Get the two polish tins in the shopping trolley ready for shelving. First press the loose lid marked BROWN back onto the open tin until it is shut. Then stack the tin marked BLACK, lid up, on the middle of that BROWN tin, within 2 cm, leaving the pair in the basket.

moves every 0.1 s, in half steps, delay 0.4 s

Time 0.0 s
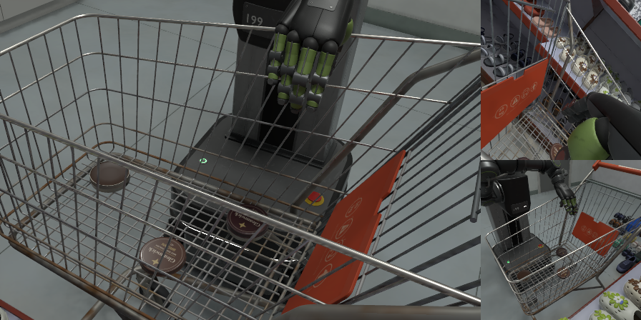C539 R532577386500600500460500408084t516498613i525600610m507602614r489602610l471598591e469523441

hold
Ri499500500m500499500
Ri497500500m499483499r499492502l500498501
Ri494500500m499459487r498467499l501481506
Ri494500499m499451466r499446480l502457498
Ri495500499m500467462r500454457l503449477
Rm500486472r501476456l503465464
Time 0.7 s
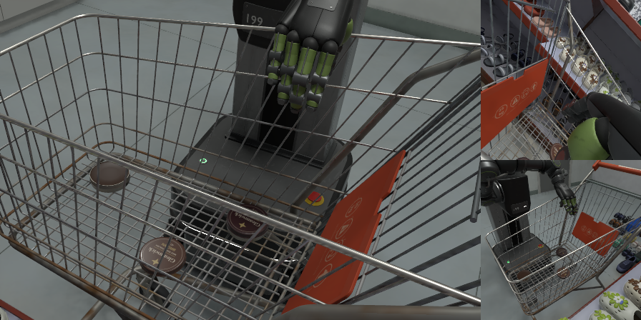C539 R532577386500600500460500408084t516498613i525600610m507601614r489602610l471597591e469523441

Rm501497488r501497471
Rm501498494r500501489l500500485
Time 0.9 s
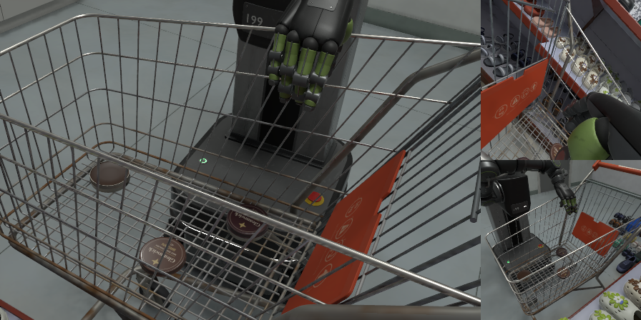C539 R532577386500600500460500408073t516498613i521600610m506574609r487581612l471587595e469523441

Rm501499496l500500494
R486500496500506500500m500500497l500500497
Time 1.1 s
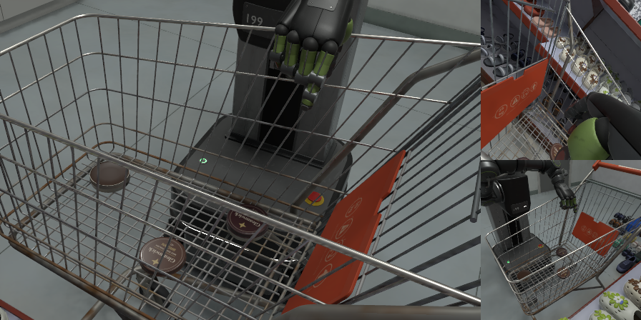C539 R532577386500600500460500408061t516498613i518600609m506551581r487545583l474549583e469523441

R467500486500516500500r500500499
R439500475500530500500
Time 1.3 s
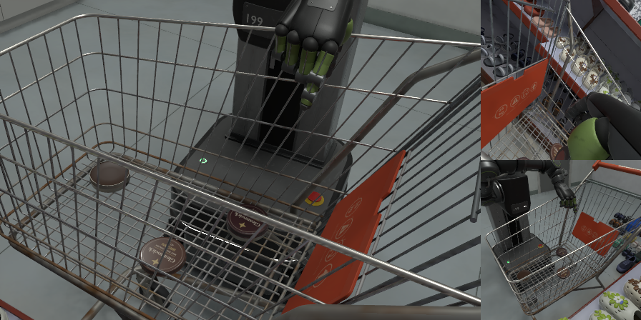C539 R532577386500600500460500408061t516498613i517600609m506550575r488546566l474543562e469523441

R414500466500544500500m500500499
R399504461501550498500
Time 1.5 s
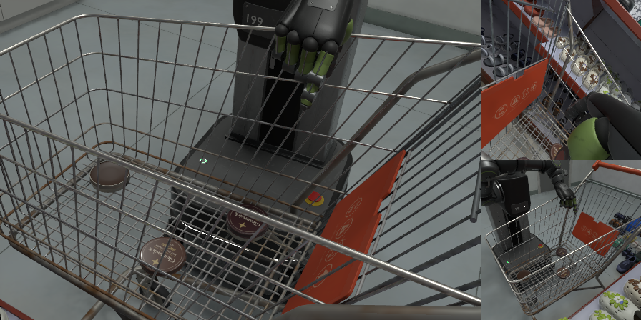C539 R532577386500600500460500408061t516498613i517600609m507549572r488546564l474544559e469523441

R397510460501552498500
R399522461502554501500
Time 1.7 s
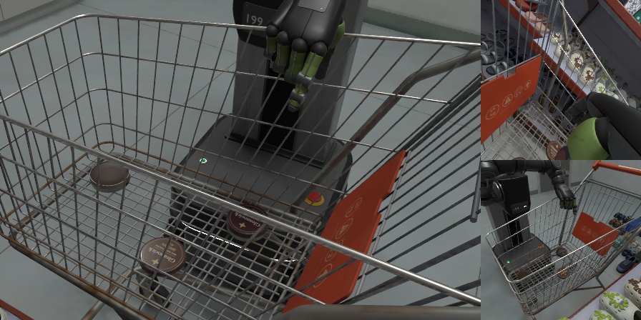C539 R527577384500600500454500411061t516498613i517600609m506550571r488546564l474544558e468523442

R404536464502552501500
R410554466500546500500
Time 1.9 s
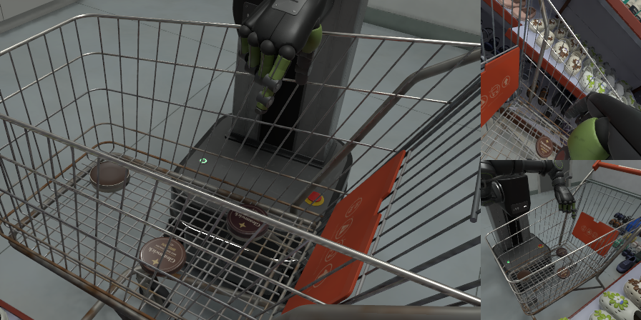C539 R518577380501600500439501421061t516498613i517600609m506550571r488546564l474544558e466523443

R422568470499538502500
R436582476499526502500
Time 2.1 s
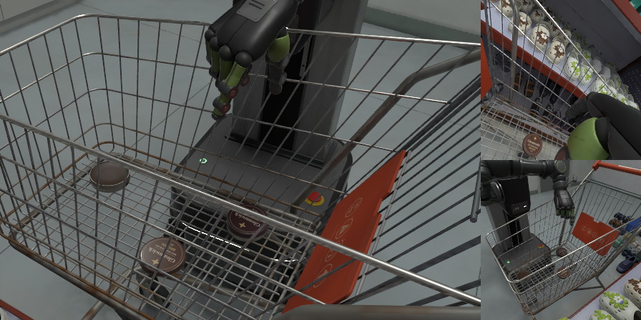C539 R507579376502600501426502433061t516498613i517600609m506550571r488546564l474544558e464525443

R453594482
R466602488
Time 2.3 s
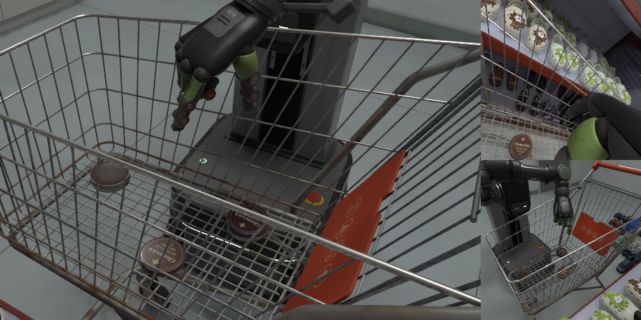C539 R497583372502600501415503448061t516498613i517600609m506550571r488546564l474544558e463527442

R479608492
R491600496
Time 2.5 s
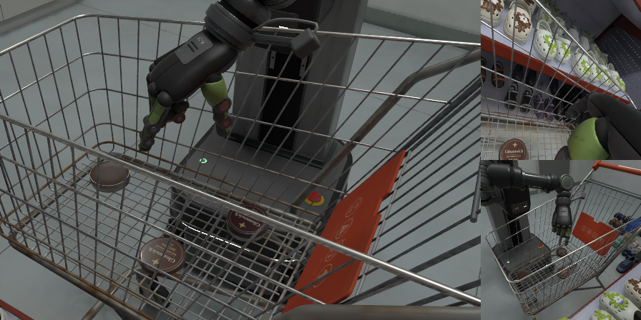C539 R489591369502600501409502460061t516498613i517600609m506550571r488546564l474544558e462530440

R498584499
R502562501
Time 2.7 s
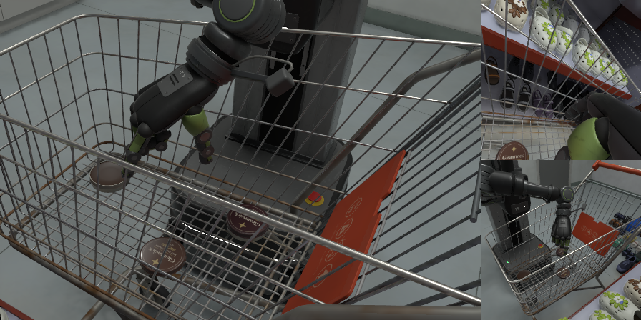C539 R484601367502600501408502462061t516498613i517600609m506550571r488546564l474544558e460534438

R502544501
R502526501
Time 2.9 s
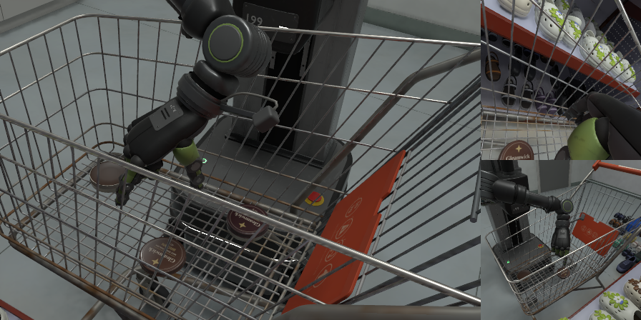C539 R482612367502600501408502462061t516498613i517600609m506550571r488546564l474544558e460538436

R502510501
hold
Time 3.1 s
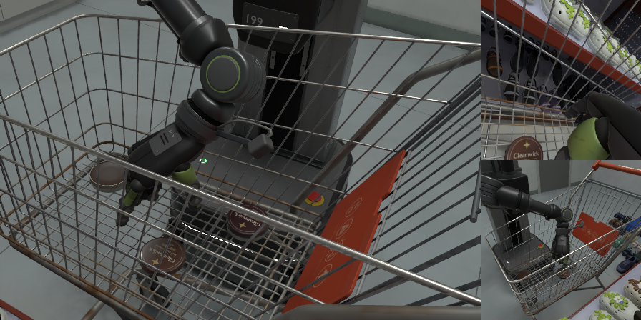C539 R482621367502600501408502462061t516498613i517600609m506550571r488546564l474544558e460542434

hold
hold
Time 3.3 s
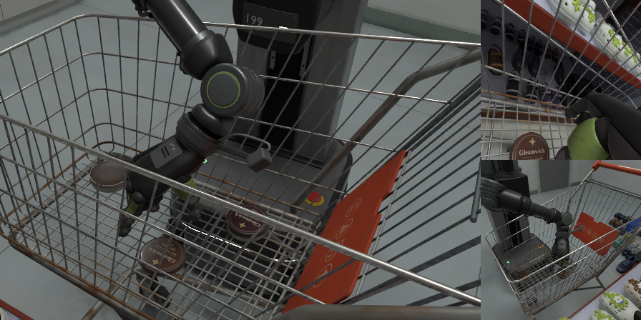C539 R482625367502600501408502462061t516498613i517600609m506550571r488546564l474544558e461544432

R500498500
hold
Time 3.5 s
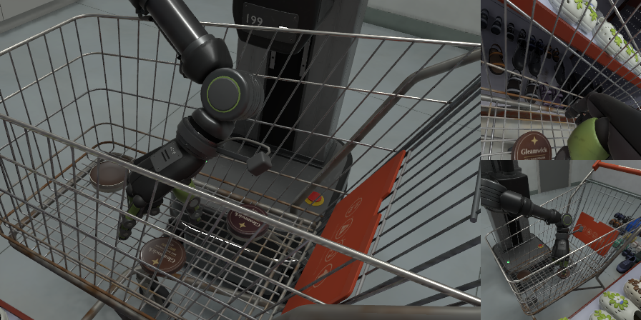C539 R482626367502600501408502462061t516498613i517600609m506550571r488546564l474544558e461545432

R500496500
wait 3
R502526505
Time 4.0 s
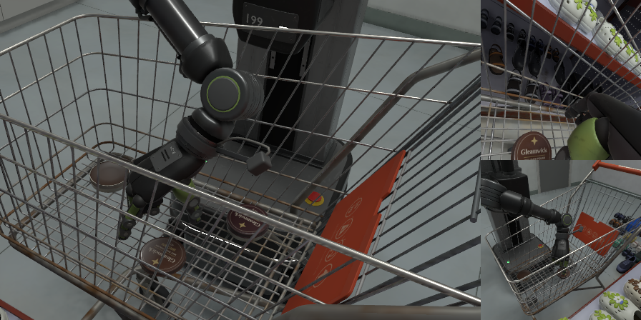C539 R482626366502600501408502462061t516498613i517600609m506550571r488546564l474544558e461545432

R503554508
R502564505
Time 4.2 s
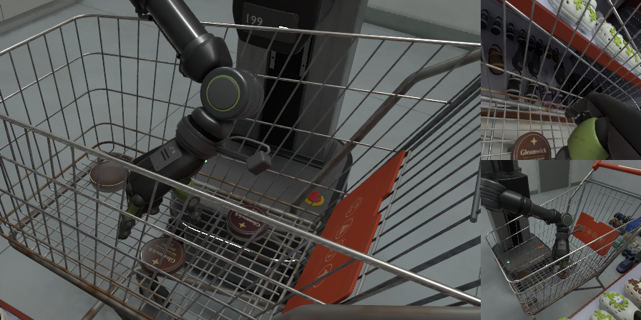C539 R482625366502600500408502462061t516498613i517600609m506550571r488546564l474544558e461545432

R503552504
R501536503
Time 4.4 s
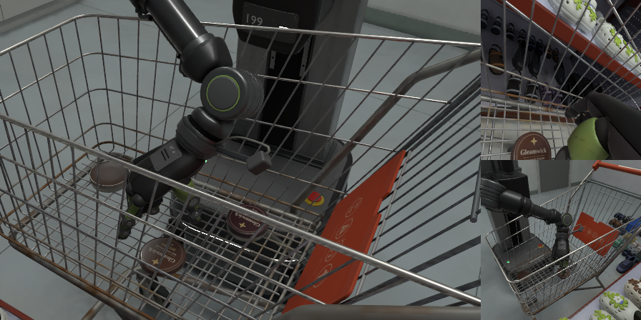C539 R482625366502600500408502462061t516498613i517600609m506550571r488546564l474544558e461545432

R502522501
R500518500
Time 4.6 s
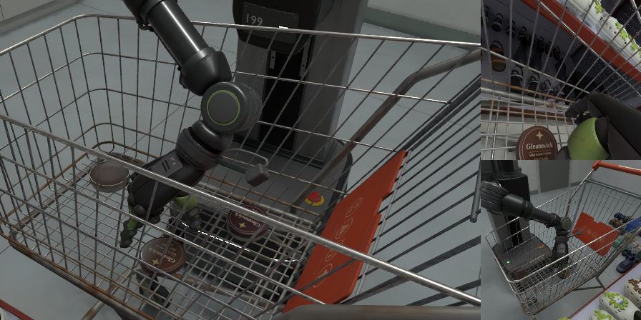C539 R482632367502600501408502462061t516498613i517600609m506550571r488546564l474544558e461547431

R500516500
hold
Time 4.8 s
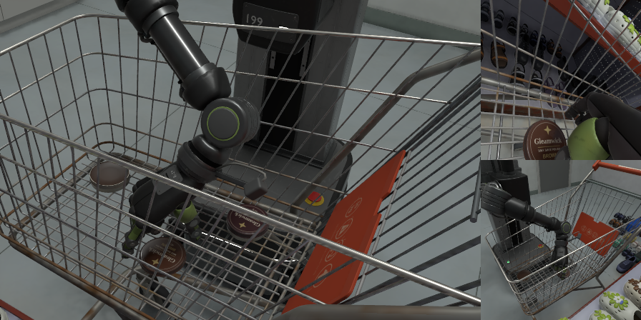C539 R482637368502600501408502462061t516498613i517600609m506550571r488546564l474544558e462550430

hold
hold
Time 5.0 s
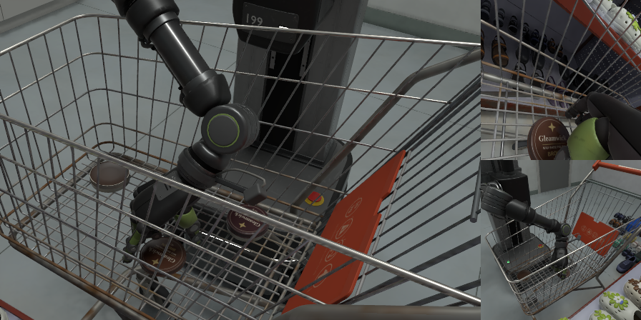C539 R483640368502600501408502462061t516498613i517600609m506550571r488546564l474544558e463551429

Rt500506500i499495502
R501504503t500512500i499490503
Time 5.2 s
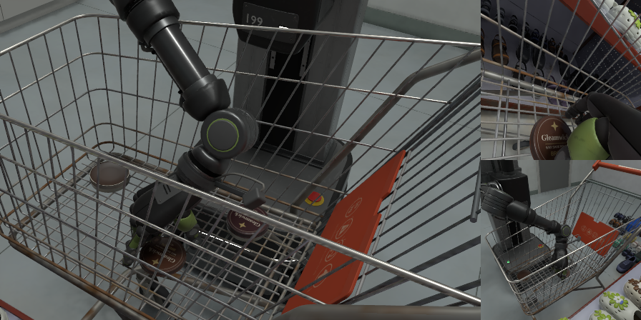C539 R482641367502600500408502462061t516498613i517600609m506550571r488546564l474544558e463552429

Rt500513500
Rt501514500i500491502
Rt501515501i500491502
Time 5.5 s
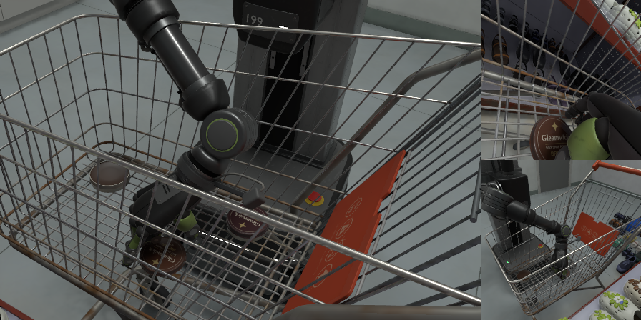C539 R482641367502600500408502462061t516498613i517600609m506550571r488546564l474544558e463553429

Rt501515501i500492502
Rt501515501i500492501
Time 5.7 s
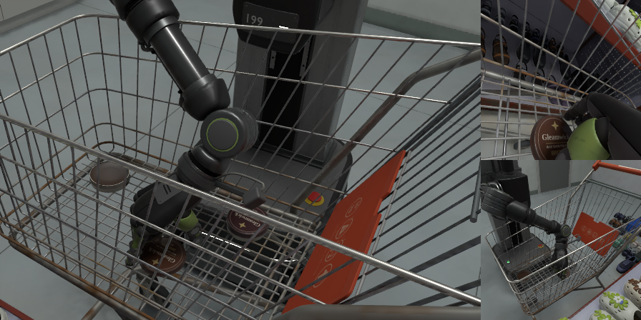C539 R483641368502600500408502462057t516499613i516594611m506550571r488546564l474544558e463553429

R499506502t501505500i501500500
Rt501509500i500497500m500500498r500500498l500500498
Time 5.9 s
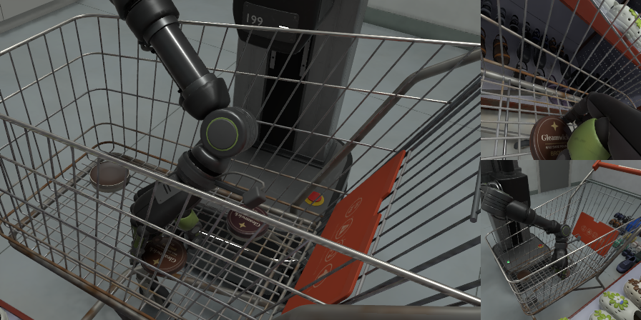C539 R483641368503600500408503462050t515503613i517589612m506550570r488546564l474544558e463552429

Rm500500497
Rt501512500i500496500r500500497l501500498
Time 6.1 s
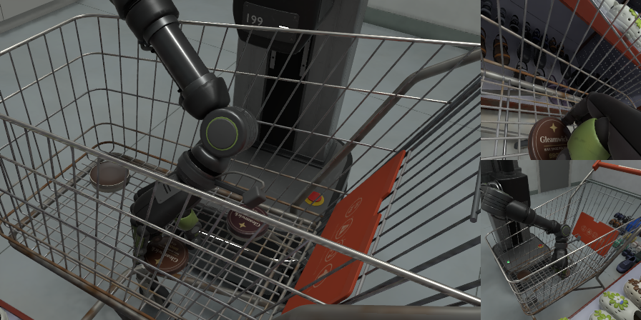C539 R483641368503600500408503462047t515505613i517586612m506550570r488546564l474544558e463552429

Rm500500497l501500498
hold
Rm500500497r500500498l500500498
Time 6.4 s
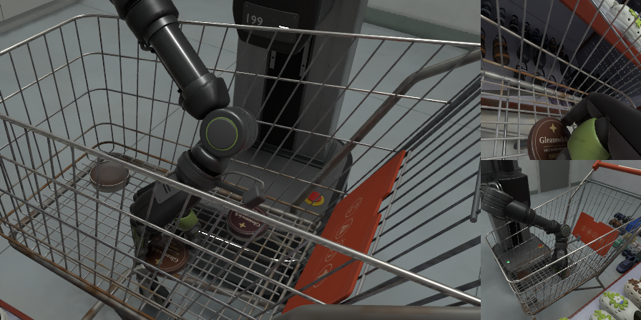C539 R483641368503600500408503462047t515504613i517585613m506550570r488546563l474544557e463552429

hold
hold
R498486504m500500498r500501498l500500499
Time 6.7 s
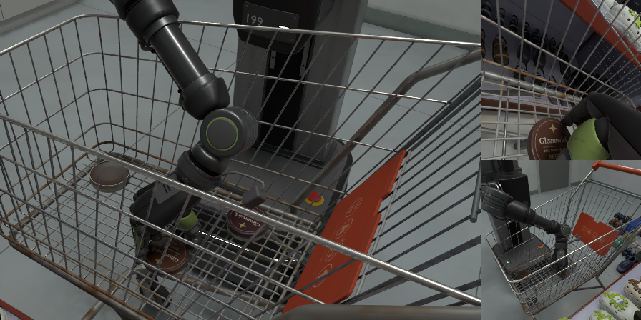C539 R483641368502600500408502462047t515504613i517584613m506550567r488546561l475544556e463552429

R494464513
R479440534
R462434562499504502500
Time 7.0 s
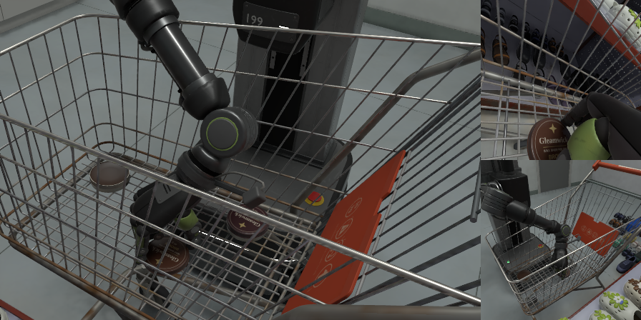C539 R483641368502600500408502462047t515504613i517584613m506550565r488546559l475544554e463552429

R451448576500520500500e446462554
R448466582502538501500e454480547
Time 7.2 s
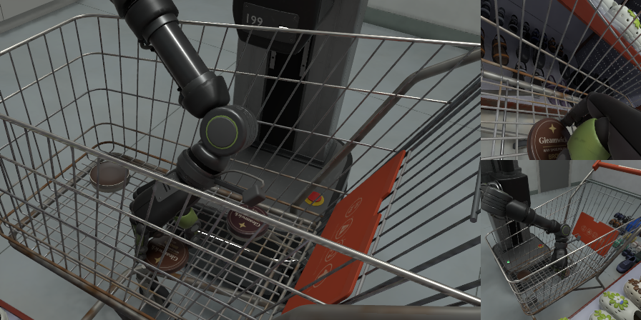C539 R482639368502600501408502462046t515505613i517584613m506550564r488546558l475544554e462552429

R449478580502552501500
R451484581502558501500
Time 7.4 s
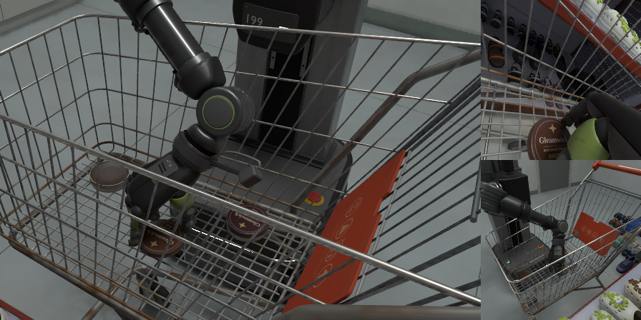C539 R480633372502600500408502462046t516505613i517584613m506550563r488547558l475544553e459547432

R451488581502562501500
R452490579502562501500
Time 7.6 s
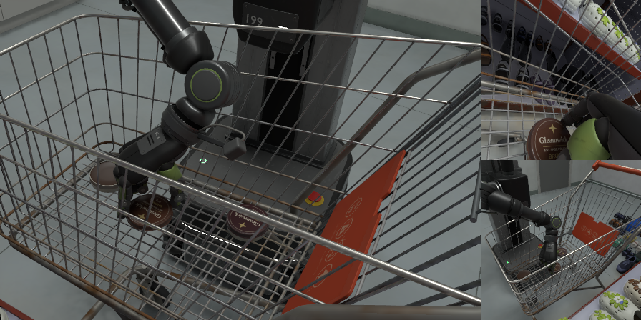C539 R474628380502600500405502470046t516505613i517585613m506550563r488547558l475544553e454543438

R456490570502556501500
R462490562502546501500
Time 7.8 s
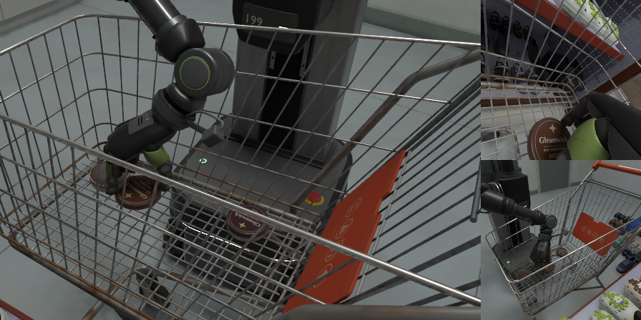C539 R469626388502600499401502488046t516505613i517585613m506550563r488547558l475544553e450542442

R471492546500536500500
R480494533500526500500
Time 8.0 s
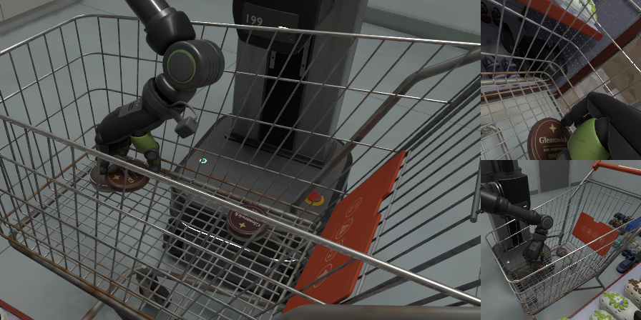C539 R464625397502600499401502510046t516505613i517585613m506550563r488547558l475544553e446541446

R490498517502514501500
hold
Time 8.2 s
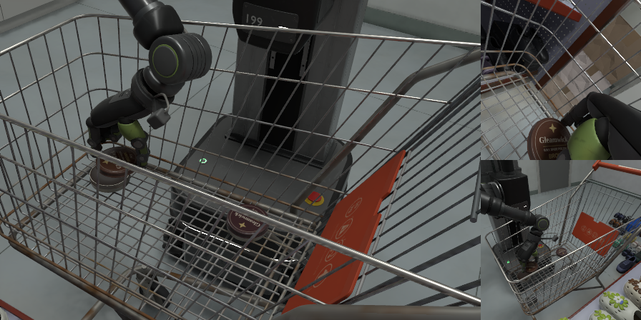C539 R459624403502600499404502528046t516505613i517585613m506550563r488547558l475544553e443541450

hold
hold
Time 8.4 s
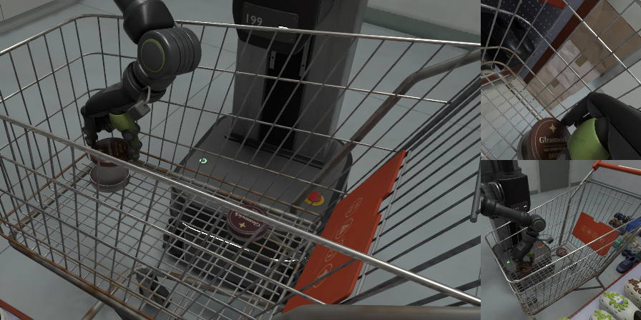C539 R456623408502600498408502539046t516505613i517585613m506550563r488547558l475544553e441541453

hold
R503522499503508508500
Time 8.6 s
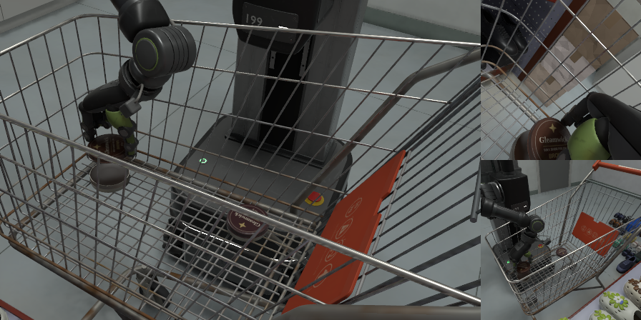C539 R456623409502600499410502543046t516505613i517585613m506550563r488547558l475544553e440541455

R505544498508516517500
R508554497510520520500
R508544497508518519500
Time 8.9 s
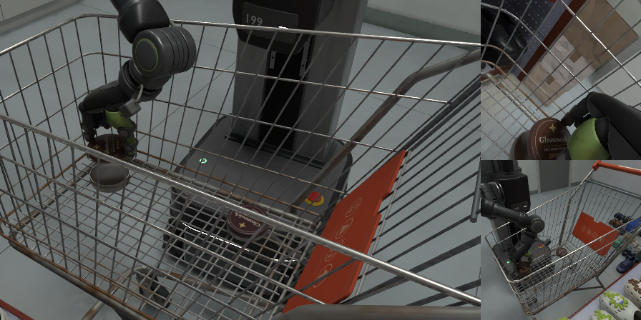C539 R456623409502600499410502543046t516505613i517585613m506550563r488547558l475544553e440541454

R506532501505510513500
R502520501
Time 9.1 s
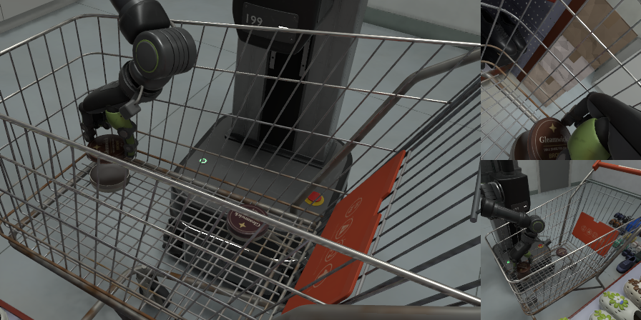C539 R456625409500600500410500545046t516505613i517585613m506550563r488547558l475544553e441541453

R496508505
R490502506498500499500
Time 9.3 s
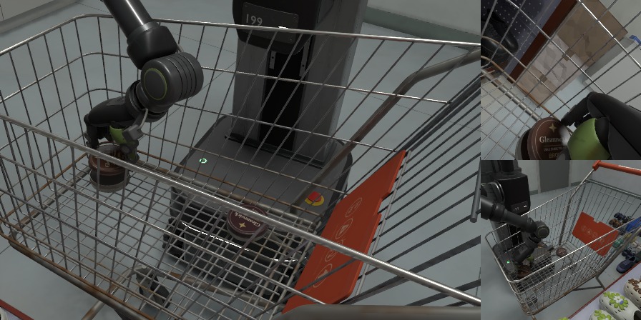C539 R456630409493600504414492551046t516506613i517585613m506550563r488547558l475544553e445545446

R492500507495500496500
R493502506494500490500
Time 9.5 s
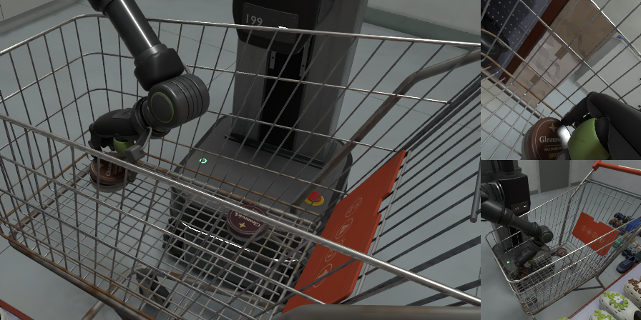C539 R457634409487599507417486554046t516506613i517585612m506550563r488547558l475544553e447547441

R496502505493500488500
R496504505491500487500
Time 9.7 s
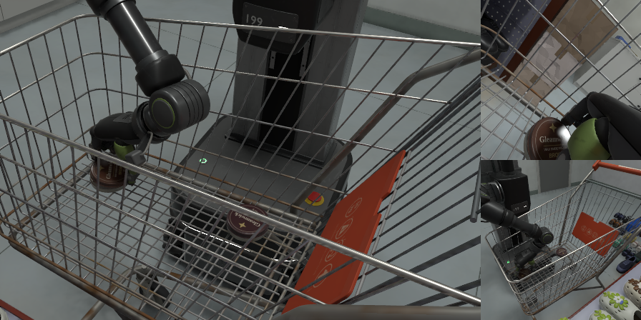C539 R456636409487599507417485554046t516506613i517586612m506550563r488547558l475544553e448548441

R496504503493500488500
R497502501492500489500t501508500l500501500
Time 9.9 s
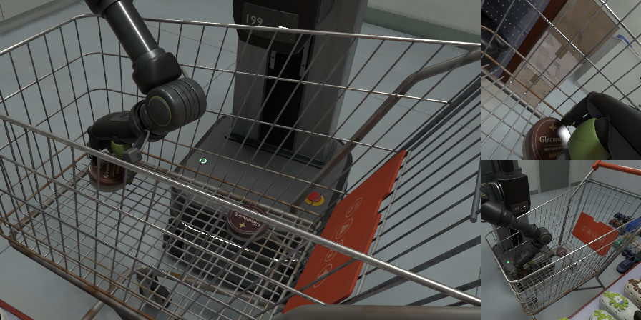C539 R455636410488599506417487555046t516506613i517586612m506550563r488547558l475544553e446548442

R500502500494500493500t500503500i500499500l500501500
Rt500499500i500501500l500499500
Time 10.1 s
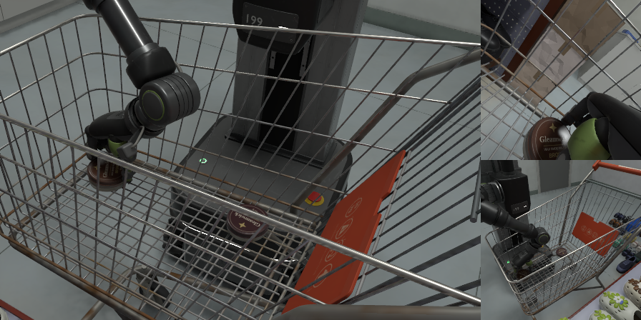C539 R454636410493600503417492555046t516506613i517586612m506550563r488547558l475544553e444547445

R502500501t500499500i500502500l500499500
Rt500498500i500503499
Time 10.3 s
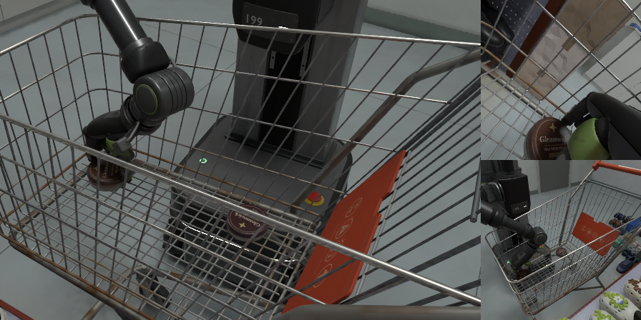C539 R454637411497600500416498555046t516506613i517586612m506550563r488547558l475544553e442547447

Rt500498500i500503499
Rt500495500i500507498m500500501r500500501l500500501
